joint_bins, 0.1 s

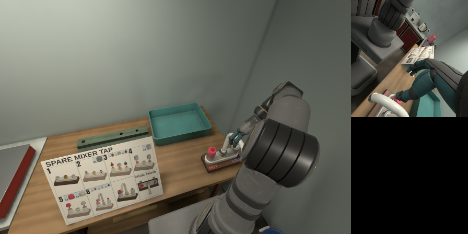R joints 60 10 6 97 21 103 -144, 273 -210 311, 1 -1 -100, 1 100 -1, 55, tips 13 5 104, 20 73 105, 6 73 105. Torso joints 583. Base. Camera 18 133 761, 70 -22 -68, -30 -95 0

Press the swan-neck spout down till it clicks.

done
